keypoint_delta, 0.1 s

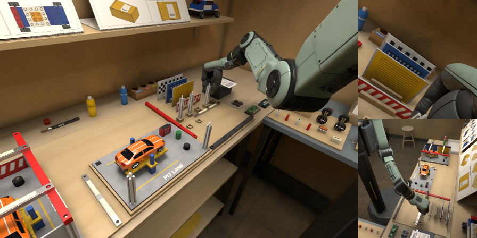R 165 389 802, -4 100 4, -66 -6 75, 2, tips 20 41 149, 21 71 151, 8 52 90, -13 48 79. Base. Camera 1292, 5 57 82, 100 -8 0

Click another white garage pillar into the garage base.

R500497500497500504503501497t500507497i501493497m500500497r500501498 B500500500
